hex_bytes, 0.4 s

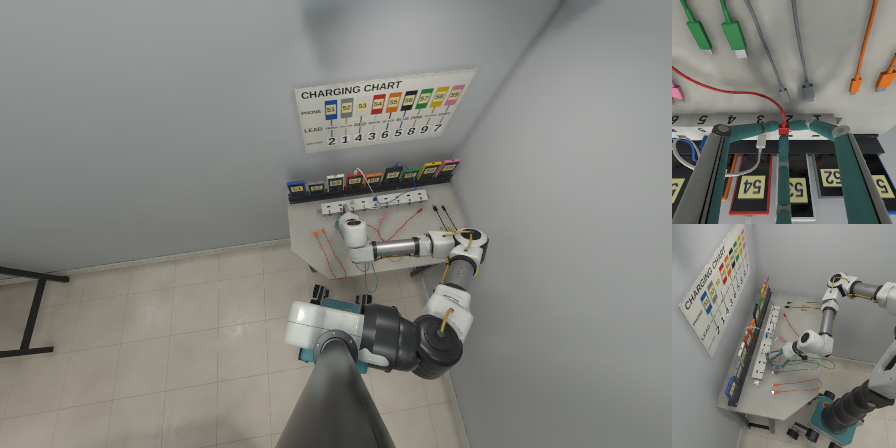R 35 1027 445, -9 80 59, -92 -30 27, 15, tips 0 -15 199, 12 7 199, -11 6 198. Base. Camera 1080, 0 93 36, 100 0 0

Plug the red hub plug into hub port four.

82F7DD7FA999ABC7FEFF58008137F37E57EE7F18297E07F2800800800
